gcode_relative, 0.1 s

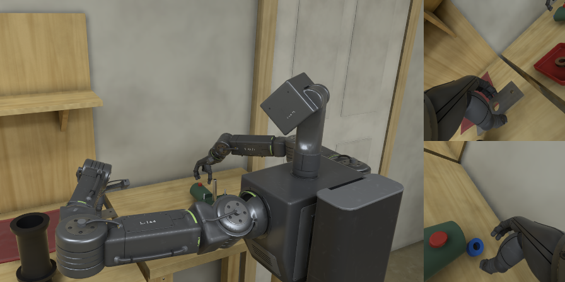R 714 -141 50, 0 -1 -100, 96 26 0, 49, tips 13 9 105, 20 69 105, 5 70 105, -8 34 55, -18 33 50. L 484 376 152, 0 0 -100, -100 10 0, 34, tips 13 -15 104, 20 -62 105, 6 -62 105, -9 -36 47, -18 -35 43. Base. Camera -557 687 777, 78 -53 -35, -55 -83 3

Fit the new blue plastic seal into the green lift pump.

T1 G91 G1 X-1.7 Y1.5 Z-5.3 A-0.2 B0.4 C0.3 S48.6
T2 G91 G1 X0.0 Y0.0 Z0.0 A0.0 B0.0 C0.0 S19.2
